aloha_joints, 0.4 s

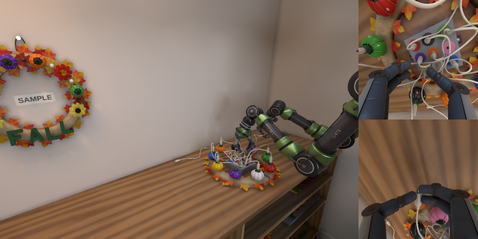R joints -25 21 96 -24 -82 -147, 608 -29 104, 4 0 -100, -98 21 -4, 4, tips 0 -11 127, 12 9 129, -12 11 130. L joints -2 15 108 -26 -103 -126, 558 229 104, -1 -18 -98, 48 86 -17, 31, tips 0 25 145, 12 -23 146, -12 -23 147. Torso joints 613. Base. Camera -89 1071 630, 81 -50 -31, -53 -85 -3
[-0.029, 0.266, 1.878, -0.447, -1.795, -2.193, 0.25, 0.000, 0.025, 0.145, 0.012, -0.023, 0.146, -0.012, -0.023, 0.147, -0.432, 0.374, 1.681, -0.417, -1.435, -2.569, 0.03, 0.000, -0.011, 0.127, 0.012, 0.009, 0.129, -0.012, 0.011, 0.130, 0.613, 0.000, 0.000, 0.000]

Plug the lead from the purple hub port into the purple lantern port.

[-0.029, 0.268, 1.881, -0.447, -1.798, -2.195, 0.24, 0.000, 0.024, 0.145, 0.012, -0.024, 0.147, -0.012, -0.023, 0.147, -0.443, 0.373, 1.694, -0.419, -1.400, -2.532, 0.00, 0.000, -0.004, 0.123, 0.012, 0.002, 0.125, -0.012, 0.002, 0.125, 0.613, 0.000, 0.000, 0.000]
